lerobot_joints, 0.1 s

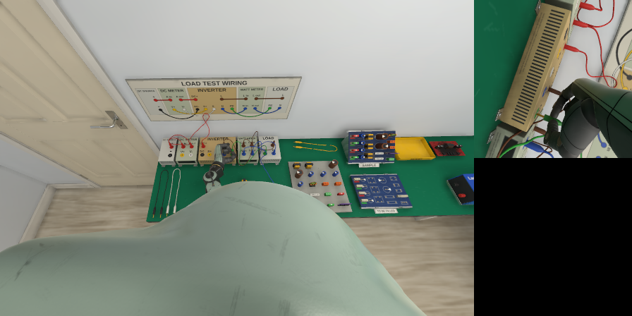R joints -36 3 65 -93 -35 28, 614 178 93, 73 -59 -35, 63 77 1, 0, tips 23 44 128, 26 67 131, 8 55 75, -14 52 67. Torso joints 839. Base. Head 15 61. Camera 93 17 1001, 46 12 -88, 26 -97 0
{"j1.pos": -36.0, "j2.pos": 3.3, "j3.pos": 65.2, "j4.pos": -92.9, "j5.pos": -34.9, "j6.pos": 28.2, "grip.pos": 0, "thumb_x.pos": 23.1, "thumb_y.pos": 44.1, "thumb_z.pos": 128.3, "index_x.pos": 26.1, "index_y.pos": 67.2, "index_z.pos": 130.7, "middle_x.pos": 8.4, "middle_y.pos": 54.7, "middle_z.pos": 75.1, "ring_x.pos": -13.6, "ring_y.pos": 52.3, "ring_z.pos": 67.0, "t1.pos": 839.4, "forward.pos": 0.0, "left.pos": 0.0, "turn_left.pos": 0.0, "pan.pos": 15.1, "tilt.pos": 61.4}

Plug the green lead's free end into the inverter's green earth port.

{"j1.pos": -36.0, "j2.pos": 3.6, "j3.pos": 64.1, "j4.pos": -93.8, "j5.pos": -34.9, "j6.pos": 29.4, "grip.pos": 0, "thumb_x.pos": 24.0, "thumb_y.pos": 52.5, "thumb_z.pos": 124.1, "index_x.pos": 27.1, "index_y.pos": 57.3, "index_z.pos": 124.6, "middle_x.pos": 8.4, "middle_y.pos": 54.7, "middle_z.pos": 74.4, "ring_x.pos": -13.6, "ring_y.pos": 52.3, "ring_z.pos": 67.1, "t1.pos": 839.4, "forward.pos": 0.0, "left.pos": 0.0, "turn_left.pos": 0.0, "pan.pos": 15.2, "tilt.pos": 61.4}
